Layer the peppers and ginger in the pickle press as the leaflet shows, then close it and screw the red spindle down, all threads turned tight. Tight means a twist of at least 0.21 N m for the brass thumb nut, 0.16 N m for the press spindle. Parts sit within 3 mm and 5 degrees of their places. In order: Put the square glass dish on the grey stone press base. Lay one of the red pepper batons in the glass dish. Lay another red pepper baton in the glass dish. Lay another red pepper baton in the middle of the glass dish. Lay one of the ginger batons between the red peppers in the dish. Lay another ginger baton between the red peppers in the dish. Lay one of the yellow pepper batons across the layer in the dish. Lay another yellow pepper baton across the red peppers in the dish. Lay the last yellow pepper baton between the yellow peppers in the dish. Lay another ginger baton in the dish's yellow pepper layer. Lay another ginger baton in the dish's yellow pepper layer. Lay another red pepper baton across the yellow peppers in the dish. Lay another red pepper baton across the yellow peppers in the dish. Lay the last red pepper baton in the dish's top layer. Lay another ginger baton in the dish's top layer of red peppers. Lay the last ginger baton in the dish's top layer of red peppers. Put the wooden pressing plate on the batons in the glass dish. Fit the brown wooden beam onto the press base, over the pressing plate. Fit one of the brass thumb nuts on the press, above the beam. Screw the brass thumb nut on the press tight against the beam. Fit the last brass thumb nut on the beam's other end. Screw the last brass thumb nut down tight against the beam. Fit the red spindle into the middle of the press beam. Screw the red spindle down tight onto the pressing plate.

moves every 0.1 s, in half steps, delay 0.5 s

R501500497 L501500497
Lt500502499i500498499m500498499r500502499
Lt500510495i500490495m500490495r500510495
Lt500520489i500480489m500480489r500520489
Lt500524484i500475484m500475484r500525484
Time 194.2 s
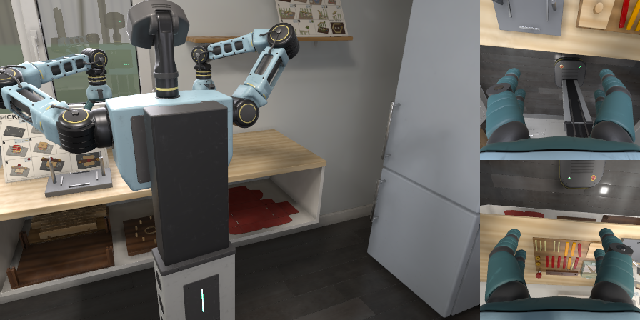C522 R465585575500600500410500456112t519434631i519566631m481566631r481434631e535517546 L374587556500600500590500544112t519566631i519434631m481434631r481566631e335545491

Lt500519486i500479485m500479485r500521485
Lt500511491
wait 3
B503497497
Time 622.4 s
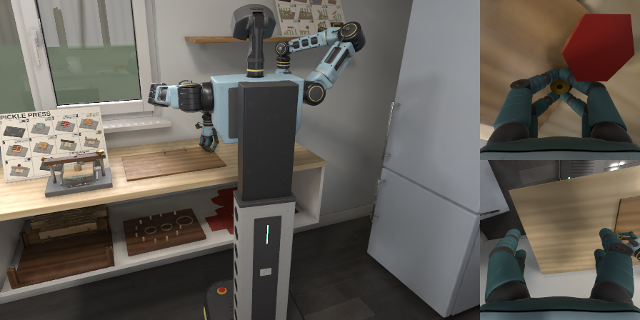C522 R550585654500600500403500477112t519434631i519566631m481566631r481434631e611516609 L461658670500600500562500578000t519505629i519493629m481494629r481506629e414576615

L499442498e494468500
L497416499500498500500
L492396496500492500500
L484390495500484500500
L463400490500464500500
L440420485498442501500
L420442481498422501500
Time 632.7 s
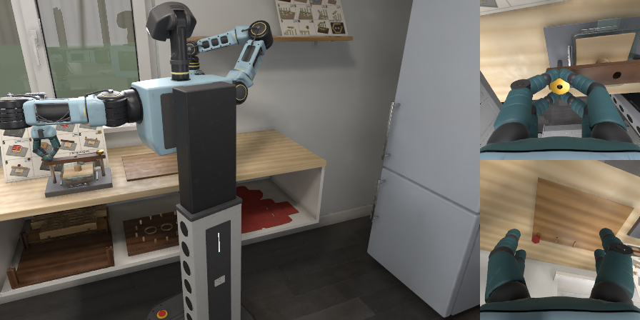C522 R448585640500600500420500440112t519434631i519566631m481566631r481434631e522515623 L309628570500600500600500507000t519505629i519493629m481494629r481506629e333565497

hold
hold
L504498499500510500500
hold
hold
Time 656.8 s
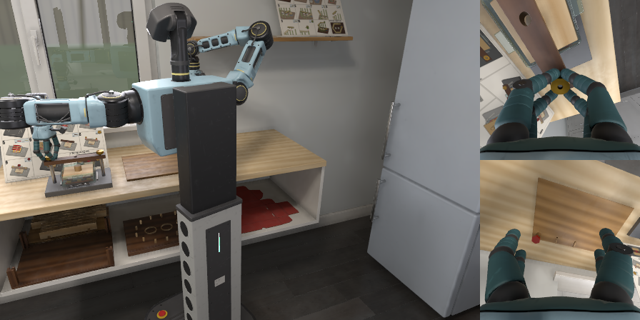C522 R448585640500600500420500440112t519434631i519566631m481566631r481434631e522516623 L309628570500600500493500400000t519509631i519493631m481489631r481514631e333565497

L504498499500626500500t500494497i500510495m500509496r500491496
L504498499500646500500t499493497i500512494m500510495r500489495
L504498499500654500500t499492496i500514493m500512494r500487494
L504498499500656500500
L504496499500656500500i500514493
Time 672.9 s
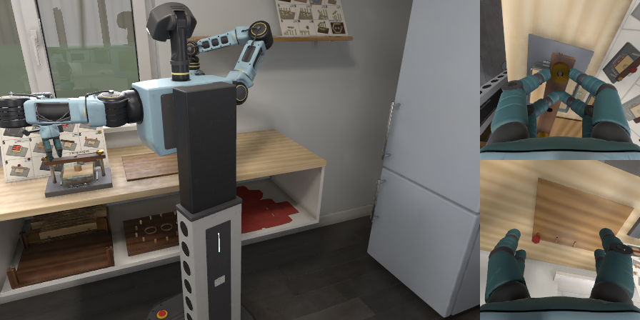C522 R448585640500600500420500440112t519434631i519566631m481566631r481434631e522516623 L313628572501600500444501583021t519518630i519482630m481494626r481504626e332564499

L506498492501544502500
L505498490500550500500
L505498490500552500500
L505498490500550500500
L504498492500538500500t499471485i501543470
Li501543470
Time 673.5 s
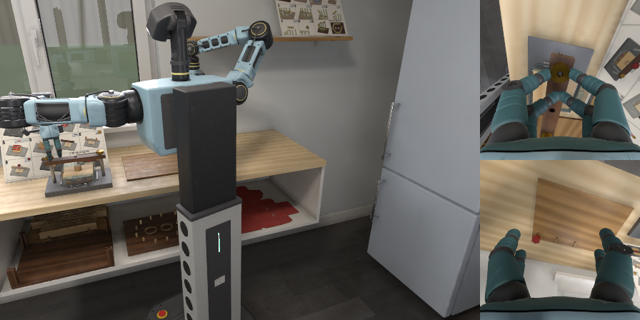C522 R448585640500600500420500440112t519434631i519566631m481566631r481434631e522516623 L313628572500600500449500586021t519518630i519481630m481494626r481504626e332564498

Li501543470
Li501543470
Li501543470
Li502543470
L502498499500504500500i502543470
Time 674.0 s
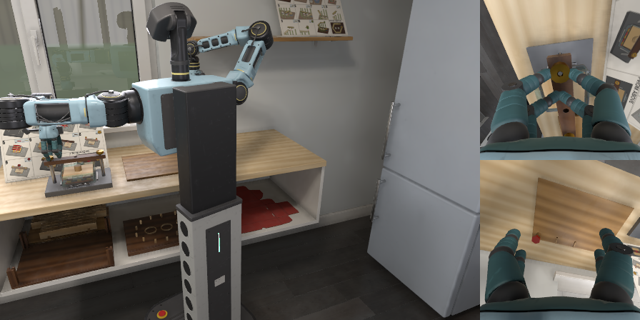C522 R448585640500600500420500440112t519434631i519566631m481566631r481434631e522516623 L313628571500600500480500598021t519518630i519482630m481494626r481504626e333565497

L503498497500516500500i502543470
L502498493500530500500i502543470
L503498490501542502500i502544470
L503498490501550502500i502543470
L501498491500552500500i502543470
L501496491502552499500i502543470
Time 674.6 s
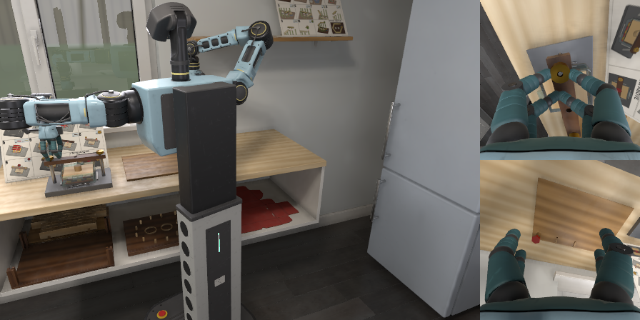C522 R448585640500600500420500440112t519434631i519566631m481566631r481434631e522516623 L313628570501600499484501599021t519518630i519481630m481494626r481504626e333565497

L502496493502538499500i502543470
Li502543470
Li502543469
L502498499i502543469
Li502543469
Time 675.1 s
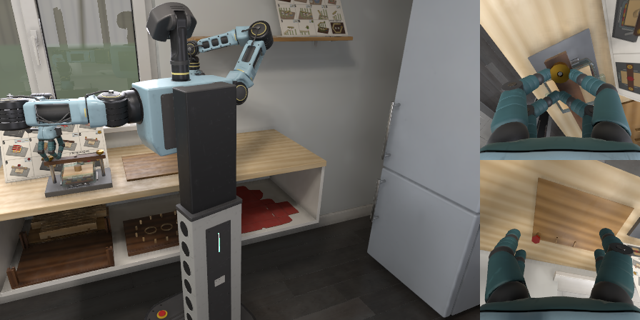C522 R448585640500600500420500440112t519434631i519566631m481566631r481434631e522516623 L313629569500600499508501600021t519518630i519482630m481494626r481504626e333565496

Li502543469
L502498499500504500500i502543469
L501498497500516500500i502543469
L500496494500532500500i502543469
L499496492500544500500i502543469
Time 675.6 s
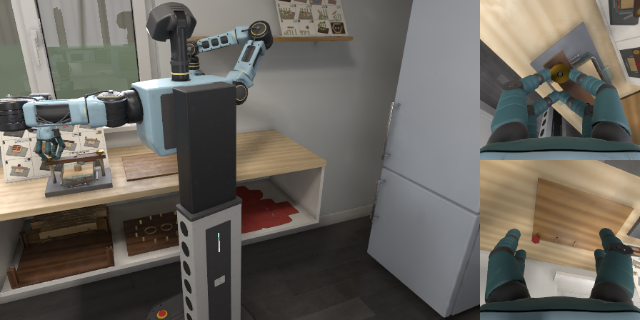C522 R448585639500600500420500440112t519434631i519566631m481566631r481434631e522516623 L313628568500600500524500597021t519518630i519482630m481494626r481504626e333565495

L499498492501550502500i502543469
L499498492501552502500i502543469
Re497500499 L497498492501552502500i502543469e501494497
L498498494500538500500i502543469
L499496496500524500500i502543469
Li502543469
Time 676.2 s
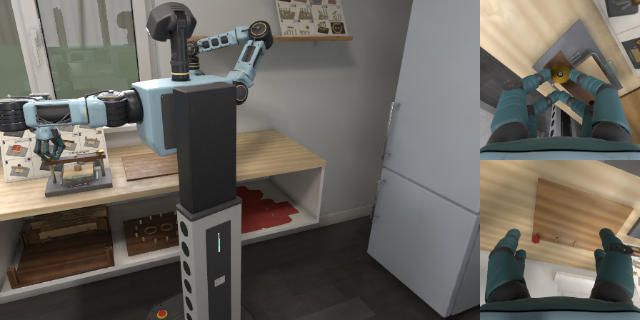C522 R448585640500600500420500440112t519434631i519566631m481566631r481434631e522516623 L313628568500600500542500591021t519518630i519482630m481494626r481504626e334566494

L502496499i502543469
Li502543469
Li502543469
Li502543469
Li503543469
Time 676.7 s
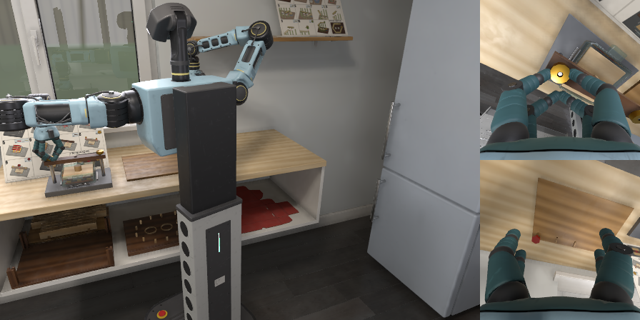C522 R448585640500600500420500440112t519434631i519566631m481566631r481434631e522516623 L312628567500600499561500579020t519518630i519482630m481494626r481504626e334565494

Li503543469
Li503543469
Li503543469
Li503543469
Li503543469
Lt499471485i503543469
Li503543469
Li503543469
L502494499500510500500i503543469
L501494497500524500500i503543469
L498494494500538500500i503543469
L498496494502548499500i503544469
L496496495503554501500i503543469
L496496495503554501500i503543469
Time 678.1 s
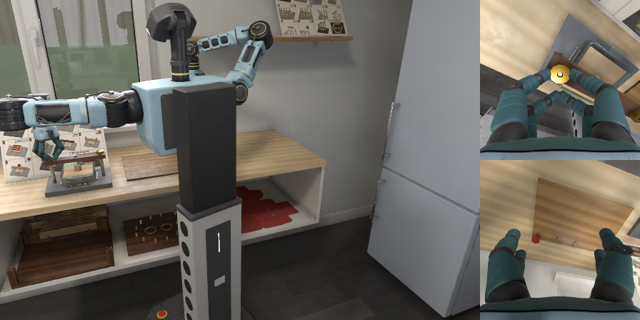C522 R448585640500600500420500440112t519434631i519566631m481566631r481434631e522516623 L312628567500600499562500578021t519518630i519482630m481494626r481504626e334565494

L496496495501548502500i503544469
Li503544469
L501496497i503543469
L504496499500508500500i503543469
L504496499i503544469
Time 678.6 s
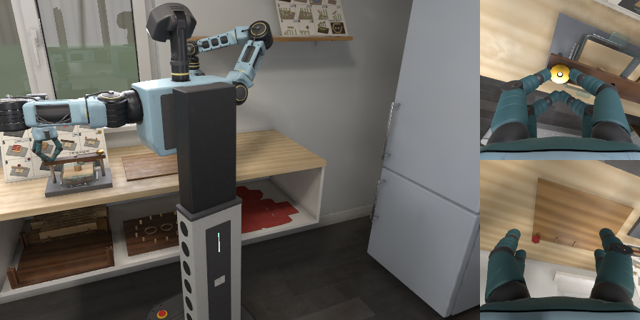C522 R448585639500600500420500440112t519434631i519566631m481566631r481434631e522516623 L311628566500600500581500558021t519518630i519482630m481494626r481504626e334565493

Li503544469
Li503544469
Lt499484494i502525488m500517490r500484490
Lt500499500i500499500m500500501r500501500
Lt500502500i500498500m500498500r500502500
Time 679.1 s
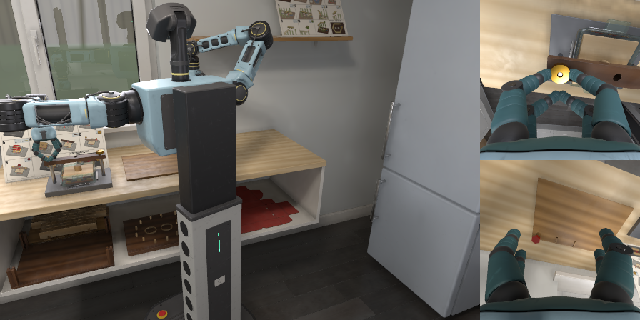C522 R448585640500600500420500440112t519434631i519566631m481566631r481434631e522516623 L311628565500600500588500548021t519519630i519481630m481494626r481504626e334565493

Lt500504500i500496500m500496500r500504500
Lt500507500i500495500m500488501r500512502
Lt500508501i500494500m500486503r500515503
Lt500503501i500496500m500486503r500515503
Li500499500m500490502r500511502
L502494499m500494501
L502486499m500496501r500504501
L502472499t499500500
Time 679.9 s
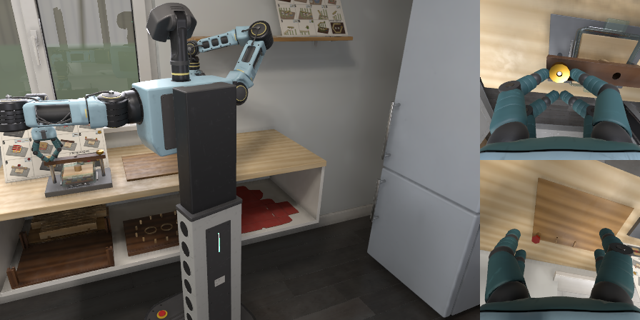C522 R448585640500600500420500440112t519434631i519566631m481566631r481434631e522516623 L311628565500600500588500547032t519524630i519476631m481487628r481511628e334565493

L502458499
L502452499t500505500i500495500m500494500r500506500
L502454499t500505500
L502466499m500495500r500505500
hold
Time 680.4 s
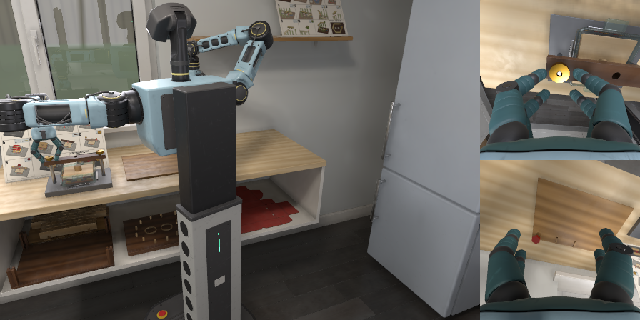C522 R448585640500600500420500440112t519434631i519566631m481566631r481434631e522516623 L311628566500600500589500546036t519526631i519474631m481475630r481524630e334565493

hold
hold
hold
L503498497
hold
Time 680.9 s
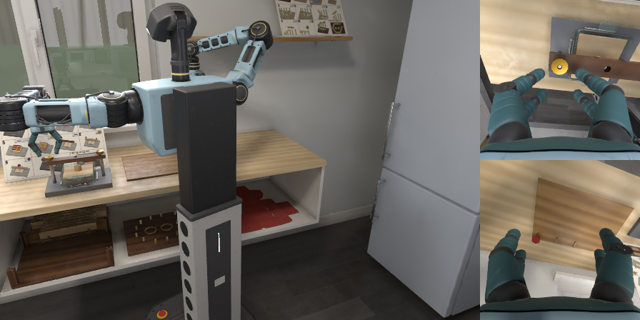C522 R448585640500600500420500440112t519434631i519566631m481566631r481434631e522516623 L311620565500600500589500546044t519530631i519470631m481470631r481530631e334564492

hold
L502498499
hold
hold
hold
B500497497
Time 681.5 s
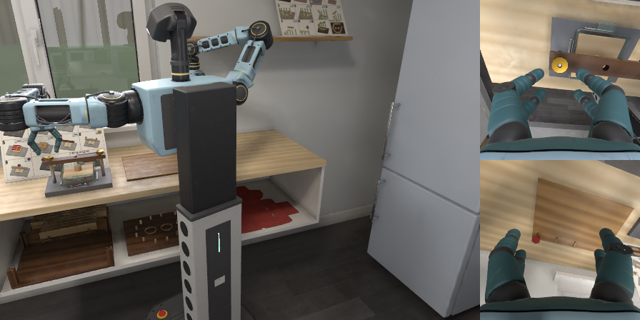C522 R448585640500600500420500440112t519434631i519566631m481566631r481434631e522516623 L311619565500600500589500546045t519531631i519469631m481469631r481531631e334564492

B500488488
B499474474
B497460460
B496449448
B496441440
B495438437
B495439438
B496444443
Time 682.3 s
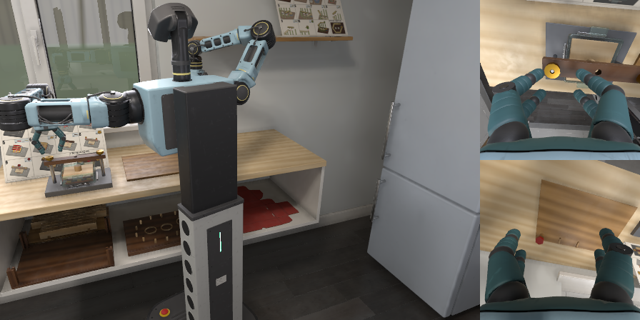C522 R457584643501600500417501444112t519434631i519566631m481566631r481434631e535516624 L316620575501600500591499542045t519531631i519469631m481469631r481531631e339564506

B497453452
B498465464
B499479479
hold
hold
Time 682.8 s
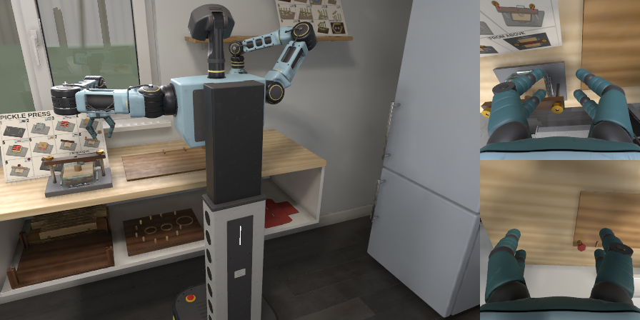C522 R507585656500600500407500462112t519434631i519566631m481566631r481434631e577516620 L356619619500600500597500522045t519531631i519469631m481469631r481531631e361564546

hold
hold
hold
hold
hold
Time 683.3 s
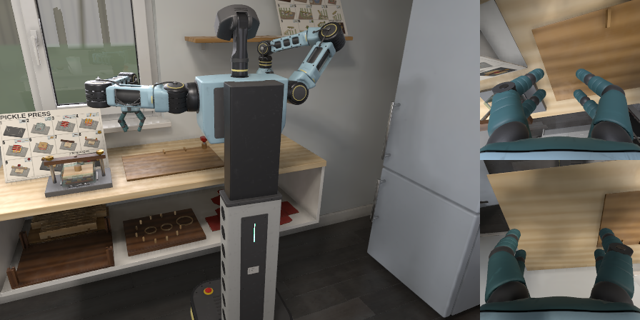C522 R529585658499600500404499471112t519434631i519566631m481566631r481434631e591516617 L375618635499600500599501513045t519531631i519469631m481469631r481531631e371564558

hold
hold
L510500505500494500500
L528502514500484500500
L555506530500466500500
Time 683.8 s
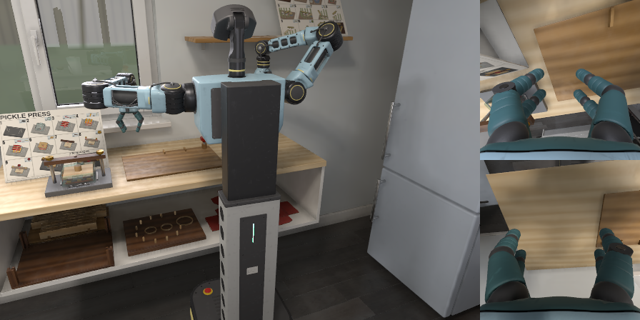C522 R528585658500600500404500471112t519434631i519566631m481566631r481434631e591516617 L374619635500600500599500514045t519531631i519469631m481469631r481531631e370564558

L581510546500450500500
L606514561500434500500
L621518570500422500500
L632518575502416499500
L637520578502412499500e533488614
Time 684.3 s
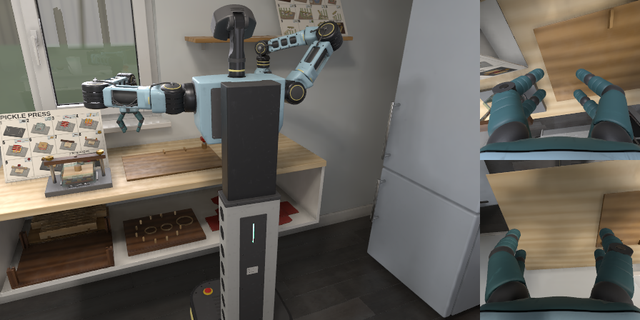C522 R527585658500600500404500471112t519434631i519566631m481566631r481434631e591516617 L375619636500600500598500518045t519531631i519469631m481469631r481531631e370564560

L637518580502412499500
L637520580502412499500
L637520580502412499500
L637520580502412499500
L637520580503412501500
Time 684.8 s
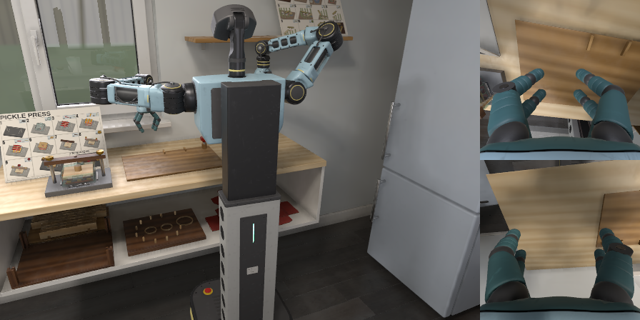C522 R527585658500600500404500471112t519434631i519566631m481566631r481434631e591516617 L392622646500600499584501554045t519531631i519469631m481469631r481531631e372563573

L637518580503410501500
L637520578503410501500
L636522576502412499500
L626530571504420499500
L608540562504430499500
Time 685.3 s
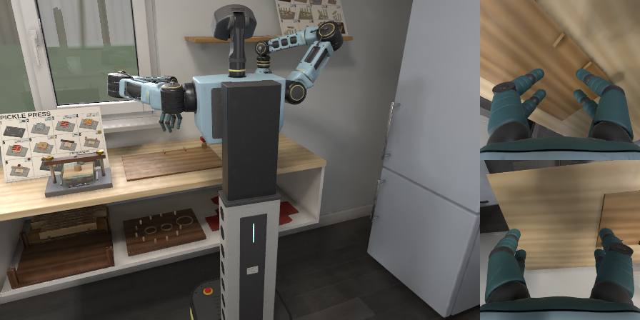C522 R527585658500600500404500471112t519434631i519566631m481566631r481434631e591516617 L420626663500600499536501593045t519531631i519469631m481469631r481531631e385562600

L576544544504450501500
L544542525502470499500
L520530510502484499500
L505516502502494499500
L500506500
